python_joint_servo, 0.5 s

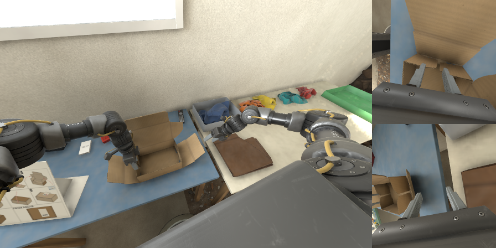R joints 43 66 -66 104 -45 -5 -58, 477 -346 884, 30 46 -83, -5 -87 -50, 60. L joints 85 9 -113 83 -68 5 71, 498 101 887, -13 0 -99, 99 -5 -13, 42. Torso joints 825. Base. Camera 119 -32 1521, 62 -27 -73, -40 -92 0
right.servo_j([0.751, 1.153, -1.149, 1.821, -0.779, -0.088, -1.015])
right.gripper.move(0.060)
left.servo_j([1.482, 0.164, -1.970, 1.441, -1.190, 0.090, 1.239])
left.gripper.move(0.042)
torso.move(0.825)
base.move(0.000, 0.000, 0.000)

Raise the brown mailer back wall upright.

right.servo_j([0.738, 1.082, -1.159, 1.828, -0.767, -0.168, -0.986])
right.gripper.move(0.048)
left.servo_j([1.467, 0.154, -1.982, 1.400, -1.182, 0.099, 1.215])
left.gripper.move(0.044)
